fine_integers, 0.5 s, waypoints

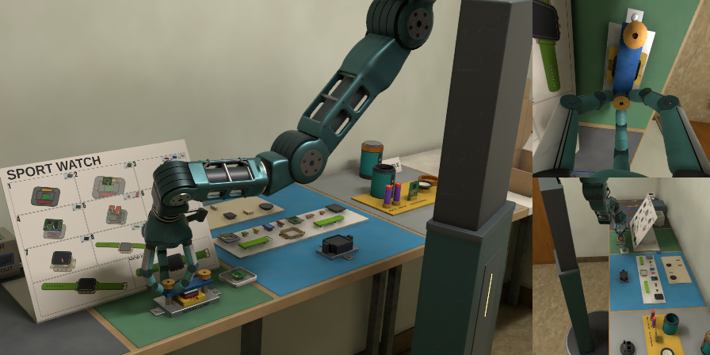R 336 408 58, 0 0 -100, -80 60 0, 26, tips 0 -22 152, 19 11 152, -17 10 151. Base. Camera -474 1323 694, 51 -80 -32, -83 -55 5
33634,40818,5809,14010,-28073,-40,2599,0,-2198,15179,1890,1091,15245,-1740,1004,15141,0,0,0

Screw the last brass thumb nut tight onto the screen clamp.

33612,40606,5867,27035,-15936,42,2163,0,-2020,15182,1414,826,15040,-1484,880,15063,1,0,-1
